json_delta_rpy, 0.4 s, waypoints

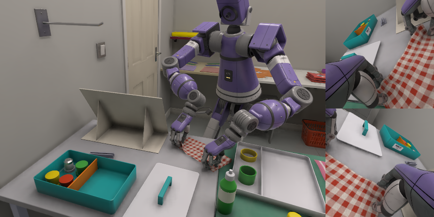R 521 64 838, -1 -4 -100, 100 -4 0, 19, tips 15 30 124, 24 63 126, 6 65 125, -10 42 64. L 545 262 838, 0 0 -100, -87 50 0, 20, tips 15 -29 124, 24 -64 126, 7 -64 125, -10 -41 64. Base. Camera 1186 630 1388, -64 -66 -40, -73 69 2

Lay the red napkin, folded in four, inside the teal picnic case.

{"right": {"position": {"x": 27.2, "y": -3.3, "z": 1.1}, "rotation": {"roll": 0.0, "pitch": -0.1, "yaw": 0.0}, "grip": 0.23, "thumb": {"thumb_x": -0.2, "thumb_y": -1.0, "thumb_z": 0.1}, "index": {"index_x": -0.8, "index_y": 2.2, "index_z": -0.8}, "middle": {"middle_x": 0.7, "middle_y": 1.2, "middle_z": -0.1}, "ring": {"ring_x": 0.0, "ring_y": -1.5, "ring_z": 2.3}}, "left": {"position": {"x": 27.5, "y": -4.0, "z": 0.3}, "rotation": {"roll": 0.0, "pitch": -0.1, "yaw": 0.0}, "grip": 0.24, "thumb": {"thumb_x": -0.1, "thumb_y": 1.8, "thumb_z": -0.2}, "index": {"index_x": 0.2, "index_y": -2.1, "index_z": -0.9}, "middle": {"middle_x": -0.3, "middle_y": -1.5, "middle_z": -0.7}, "ring": {"ring_x": 0.0, "ring_y": 0.5, "ring_z": 1.8}}, "base": {"forward": 0.2, "left": -0.1, "turn_left": 0.0}}
